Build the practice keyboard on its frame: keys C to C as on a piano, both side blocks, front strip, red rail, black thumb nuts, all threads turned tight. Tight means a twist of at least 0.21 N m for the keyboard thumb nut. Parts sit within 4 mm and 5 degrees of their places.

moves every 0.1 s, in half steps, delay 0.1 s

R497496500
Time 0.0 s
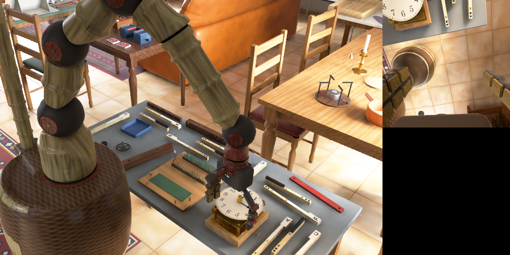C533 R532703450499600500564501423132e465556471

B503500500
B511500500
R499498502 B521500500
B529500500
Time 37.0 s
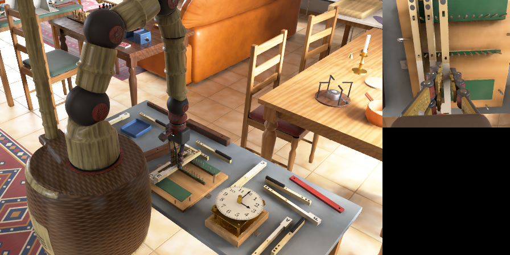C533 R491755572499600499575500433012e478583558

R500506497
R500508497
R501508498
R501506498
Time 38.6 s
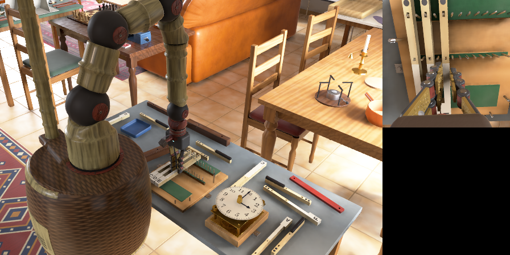C533 R491761572500600499574500433012e481589561

hold
R498498499
hold
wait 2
R500476497
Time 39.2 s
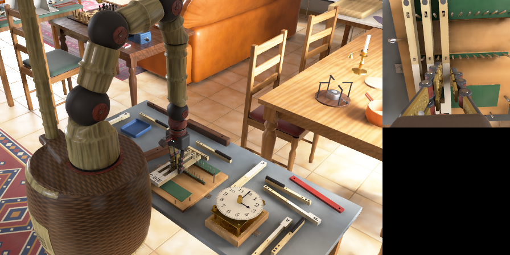C533 R491762572500600499574500433016e481589561

R506452495
R534440485
R563444472500498500511
R591458465500490500500
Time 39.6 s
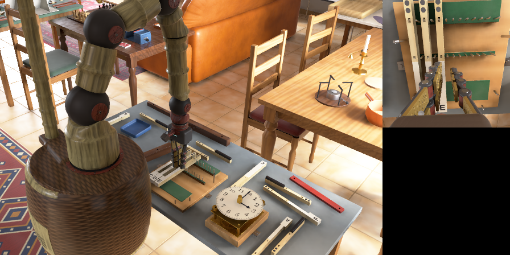C533 R495753571500600500575500434016e480582556

R605472459500478500500
R611484455497466500500
R611486455498458499500
R612488456498452499500
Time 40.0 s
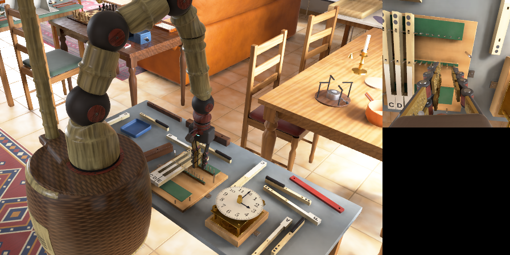C533 R517748563499600500585501448025e488579545

R611490455500448497500
R611492455500444497500
R611494455500442497500
R612496456498440499500
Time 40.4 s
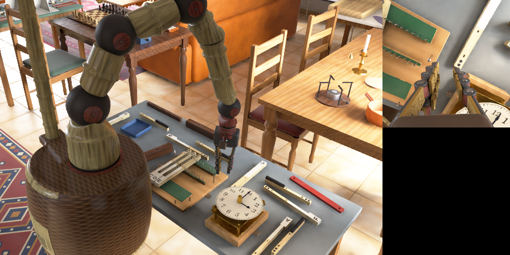C533 R540746554499600500599501484027e499581536

R612498456497438498500
R612502456498440496500
R609504457500442497500
R609506457500446497500
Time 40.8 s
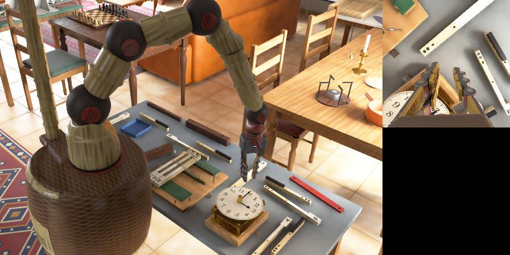C533 R563747545499600500596501527027e509587528

R609506457500450497500
R608508458500454497500
R605508459500462497500
R599510461500474497500
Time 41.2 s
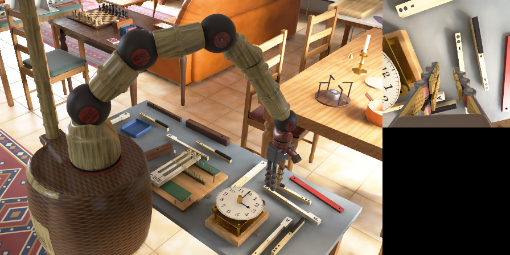C533 R587749536499600500581500559027e519597522

R587512467500486497500
R558520478
R528524489
R508518496
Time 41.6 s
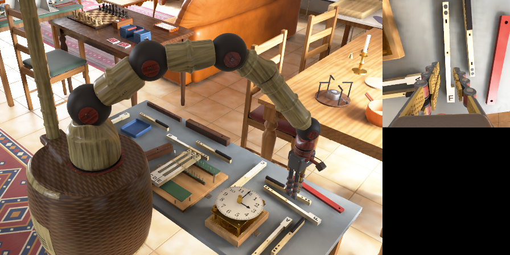C533 R603753530499600501575500566027e527609517

hold
R497496500498500499500
hold
hold
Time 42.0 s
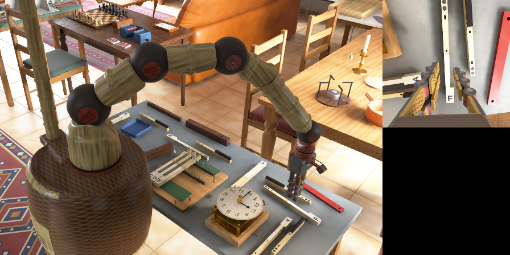C533 R604754530500600500575500566027e528612517

hold
hold
R496494502
R495494504
hold
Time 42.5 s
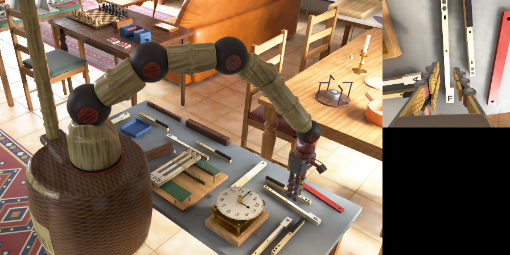C533 R604754530500600500575500566027e528612517

hold
hold
R497512500
R496530502
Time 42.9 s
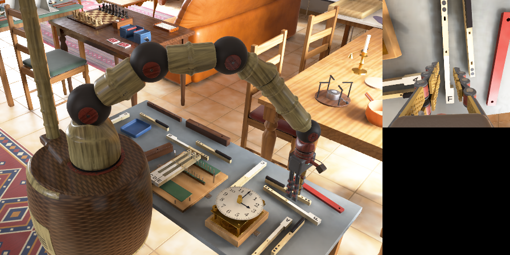C533 R604755530500600500575500566027e528612518

R496544502
R499544502
R494536501
R496524499
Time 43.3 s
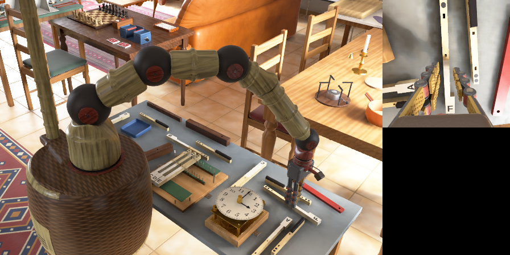C533 R603764530499600500575501566027e530619518

R497510500
hold
hold
R497496500501500498473
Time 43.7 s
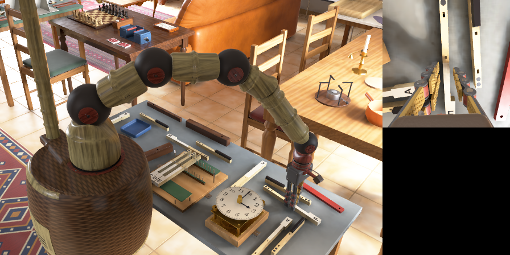C533 R603767531500600500575500566027e531622518

hold
R496496499500500500500
hold
hold
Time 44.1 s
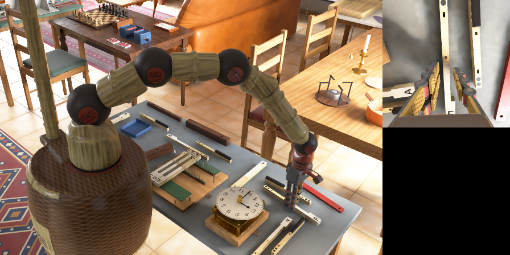C533 R603767530500600500575500566027e530621518

hold
hold
hold
hold
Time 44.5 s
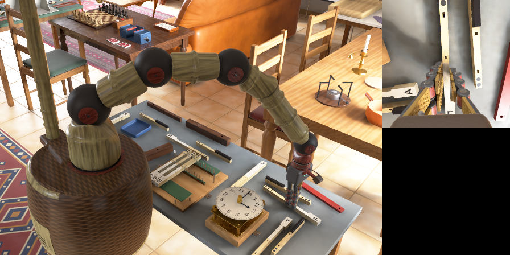C533 R603767531500600500575500566012e530622518

hold
hold
hold
R497472500
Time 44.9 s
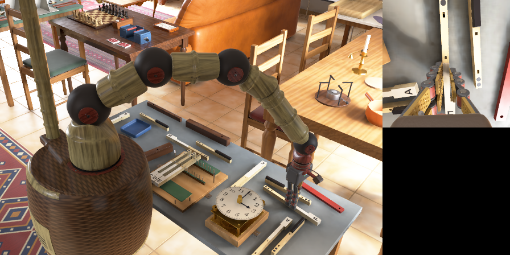C533 R603767530500600500575500566011e531622518

R494446501
R482418507
R460410513
R439412522500504500500
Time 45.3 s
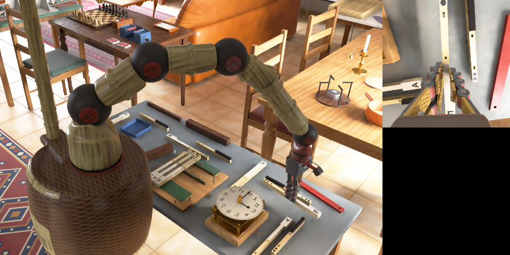C533 R601756531501600500575499566011e528613518

R419424529499510502500
R408438534500520503500
R404446536500530503500
R401452536500540503500
